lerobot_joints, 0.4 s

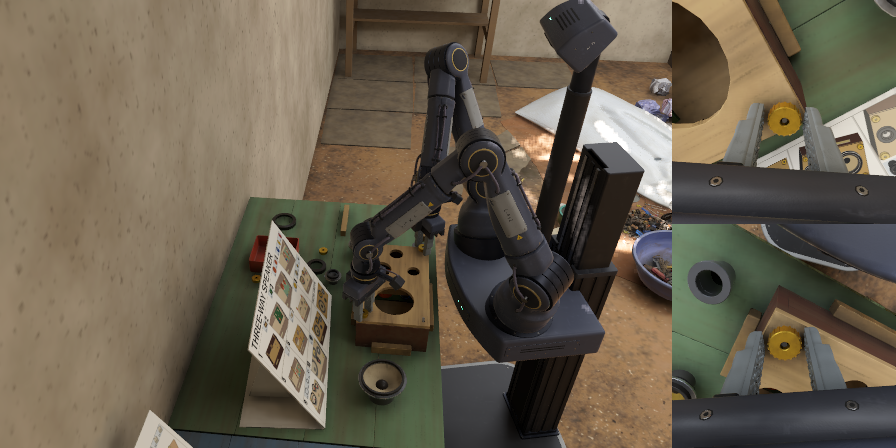R joints 9 19 42 143 -45 44 -128, 241 -121 110, 1 0 -100, -33 94 0, 32. L joints -49 45 -46 103 15 47 135, 446 105 111, 0 0 -100, 73 69 0, 32. Torso joints 531. Base. Camera 655 1145 1209, -10 -78 -61, -99 13 1
{"right_j1.pos": 8.7, "right_j2.pos": 18.7, "right_j3.pos": 42.1, "right_j4.pos": 143.0, "right_j5.pos": -44.8, "right_j6.pos": 44.0, "right_j7.pos": -127.8, "right_grip.pos": 29, "left_j1.pos": -49.4, "left_j2.pos": 45.4, "left_j3.pos": -45.7, "left_j4.pos": 103.4, "left_j5.pos": 15.2, "left_j6.pos": 47.1, "left_j7.pos": 134.7, "left_grip.pos": 29, "t1.pos": 531.1, "forward.pos": 0.0, "left.pos": 0.0, "turn_left.pos": 0.0}

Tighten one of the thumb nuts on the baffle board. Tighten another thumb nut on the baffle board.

{"right_j1.pos": 8.5, "right_j2.pos": 19.0, "right_j3.pos": 41.9, "right_j4.pos": 143.0, "right_j5.pos": -45.0, "right_j6.pos": 44.0, "right_j7.pos": -127.5, "right_grip.pos": 0, "left_j1.pos": -49.4, "left_j2.pos": 45.4, "left_j3.pos": -45.7, "left_j4.pos": 103.4, "left_j5.pos": 15.1, "left_j6.pos": 47.2, "left_j7.pos": 134.6, "left_grip.pos": 0, "t1.pos": 531.1, "forward.pos": 0.0, "left.pos": 0.0, "turn_left.pos": 0.0}
